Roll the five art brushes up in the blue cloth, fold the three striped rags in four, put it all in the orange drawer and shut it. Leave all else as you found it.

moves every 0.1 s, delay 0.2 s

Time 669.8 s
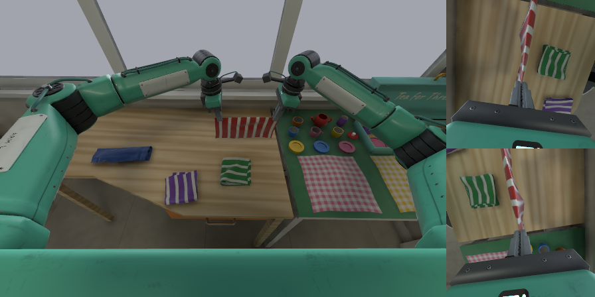C553 R551622383482598500501500600002e622584315 L497621383517598500499500400003e410568332 E500552

B478500500
B462500500
B450500500
L499496495 B442499499
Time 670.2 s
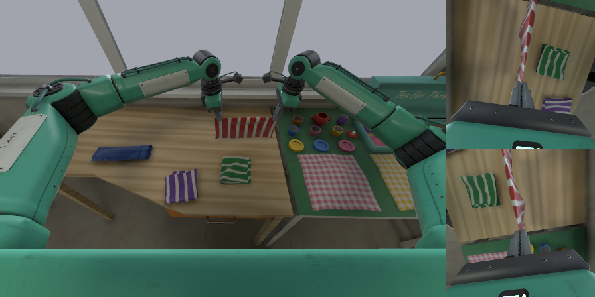C553 R551623381482598499501501600002e622584310 L497622382517598499499499400003e409568328 E500552

B441499499
B444500500
B453500500
B466500500
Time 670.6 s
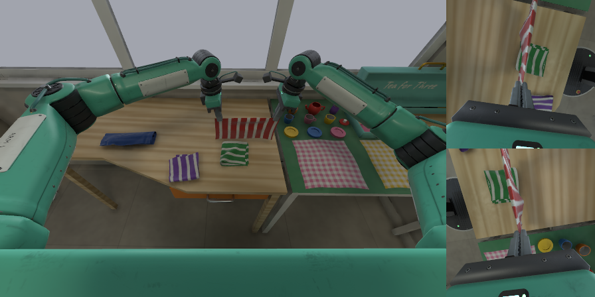C552 R551622383482598500501500600002e621584315 L497621384517598500499500400003e409568333 E500552

B482500500
hold
hold
hold
